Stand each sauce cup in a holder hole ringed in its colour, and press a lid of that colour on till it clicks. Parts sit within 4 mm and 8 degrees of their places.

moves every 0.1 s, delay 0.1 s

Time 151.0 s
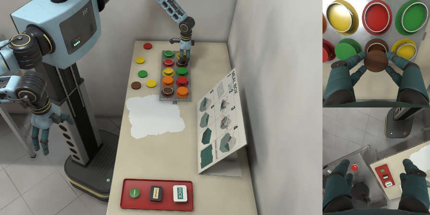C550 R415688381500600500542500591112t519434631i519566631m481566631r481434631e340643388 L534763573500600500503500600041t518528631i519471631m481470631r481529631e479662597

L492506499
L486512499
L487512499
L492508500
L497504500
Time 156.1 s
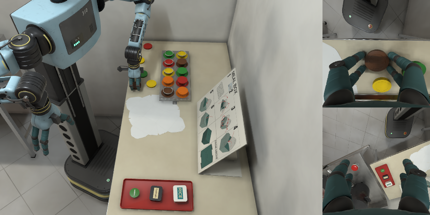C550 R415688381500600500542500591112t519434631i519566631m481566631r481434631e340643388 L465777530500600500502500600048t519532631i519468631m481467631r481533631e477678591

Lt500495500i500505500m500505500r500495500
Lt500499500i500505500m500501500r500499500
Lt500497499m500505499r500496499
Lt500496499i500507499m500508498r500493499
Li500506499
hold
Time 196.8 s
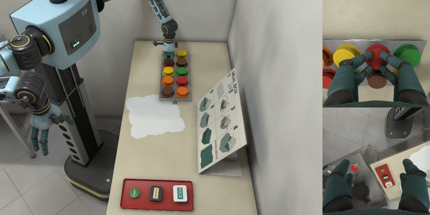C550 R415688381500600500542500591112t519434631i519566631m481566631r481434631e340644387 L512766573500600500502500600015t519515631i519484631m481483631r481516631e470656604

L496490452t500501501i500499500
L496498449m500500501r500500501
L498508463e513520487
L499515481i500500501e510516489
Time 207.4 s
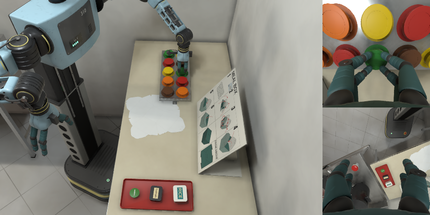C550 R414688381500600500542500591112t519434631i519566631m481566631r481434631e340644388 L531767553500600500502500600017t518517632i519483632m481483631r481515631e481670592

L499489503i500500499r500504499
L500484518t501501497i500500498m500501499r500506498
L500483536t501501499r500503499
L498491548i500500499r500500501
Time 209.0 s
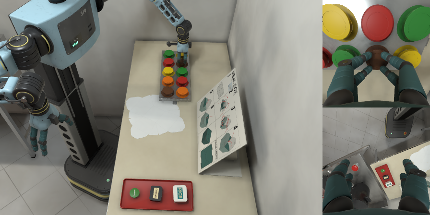C550 R414688381500600500542500591112t519434631i519566631m481566631r481434631e340644388 L531767573500600501502499600017t519517631i519483631m481483631r481516631e477665597

L499512500t500501499i500501500m500501500r500501500
L499501500i500500499r500502499
L499490503t501501498r500503499
L500483519t501500498r500503498
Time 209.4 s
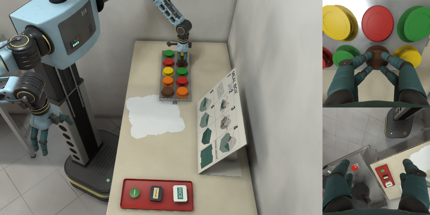C550 R415688381500600500542500591112t519434631i519566631m481566631r481434631e340644388 L531767572500600500502500600017t518517631i519484631m481484631r481517631e477665598

L501482535t501500500r500501500
L500490548t500499501r500499500
L500498550
L501508537r500499501
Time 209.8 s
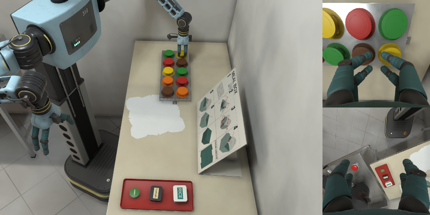C550 R415688381500600500542500591112t519434631i519566631m481566631r481434631e340644388 L531762585500600500502500600017t519517631i519483631m481484631r481518630e474660601

L501515519m500499500
L500517506
L499515501
L499513499
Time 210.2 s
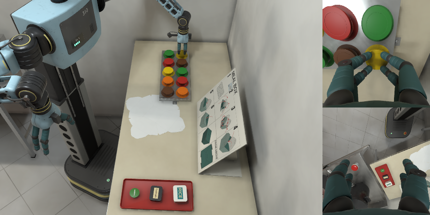C550 R415688382500600500542500591112t519434631i519566631m481566631r481434631e340644388 L532767593500600500502500600017t519516631i519483631m481483631r481517631e474662601

L499513499t499501501i500500501r500499500
L499514499m500500501
Lt499501501i500499502r500498500
Li500498503m500500502
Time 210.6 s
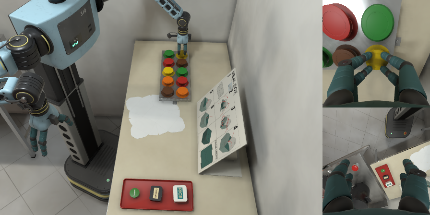C550 R414688381500600500542500591112t519434631i519566631m481566631r481434631e340644388 L532767592501600501502499600016t519517631i519484630m481484631r481517631e475663600

Lt499501502m500499502r500497501
Li500496503r500496501
L499512501t500499500i500499500m500499500r500499500
L499502500t500500499m500500499r500500499
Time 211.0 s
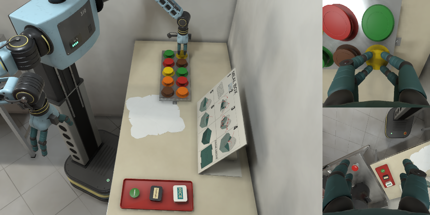C550 R414688381500600500542500591112t519434631i519566631m481566631r481434631e340644388 L532767592501600501502499600016t518517632i519485632m481484632r481517632e475663600

L499488500t500502499m500499499r500502499
L496470500t500504500i500497500m500497500r500504500
L492455500t500511500i500488500m500489500r500511500
L482449500t500521500i500477500m500477500r500522500
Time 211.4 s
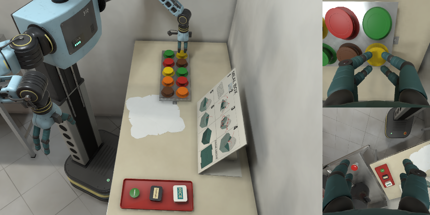C550 R416688382500600500542501591112t519434631i519566631m481566631r481434631e340644388 L532761593500600500502500600020t518520631i519483631m481482631r481519631e473659602

L475449500t500525500i500473500m500473500r500525500
L472455500t500518500e476460512
L472464501e476466509
L477475501
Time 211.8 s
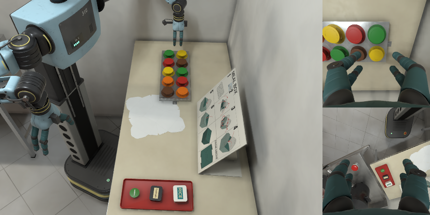C550 R415688381500600500542500591112t519434631i519566631m481566631r481434631e340644388 L523744592501600501503499600070t518544631i519458631m481457631r481542632e465644607

L483484501
L491492500
hold
L498499500
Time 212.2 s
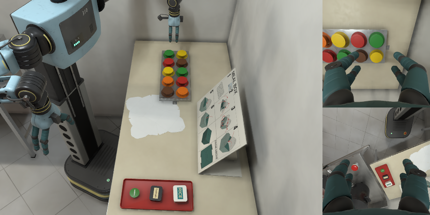C550 R415688382500600500542500591112t519434631i519566631m481566631r481434631e340644388 L518738593501600500502500600074t518545631i519455631m481454631r481545631e460636609

hold
hold
hold
hold
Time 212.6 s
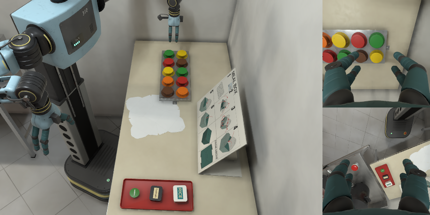C550 R415688382500600500542500591112t519434631i519566631m481566631r481434631e340644388 L518738593500600500502500600074t518545631i519455631m481454631r481545631e460636609

hold
hold
hold
hold
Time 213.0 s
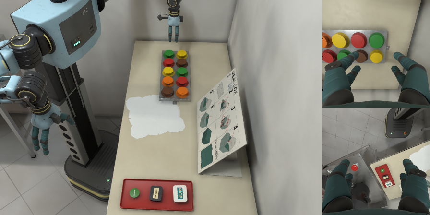C550 R415688382500600500542500591112t519434631i519566631m481566631r481434631e340644388 L518738593500600500502500600074t518545631i519455631m481454631r481545631e460636609

done
